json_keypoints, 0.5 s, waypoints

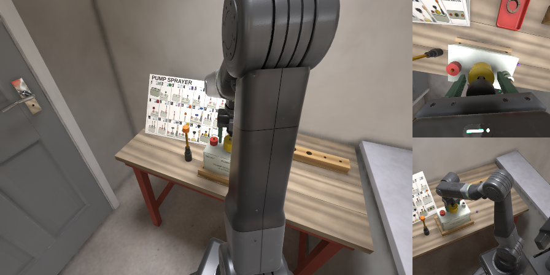R 452 166 184, 0 0 -100, 27 -96 0, 73. Base. Camera -92 34 676, 69 30 -66, 40 -92 0
{"arm": {"points": [452.1, 166.1, 304.3, 439.4, 210.8, 184.3, 464.4, 121.3, 184.3]}, "base": [0.0, 0.0, 0.000]}

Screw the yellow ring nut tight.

{"arm": {"points": [452.1, 166.6, 304.6, 406.3, 175.0, 184.6, 497.5, 157.5, 184.5]}, "base": [0.0, 0.1, 0.001]}
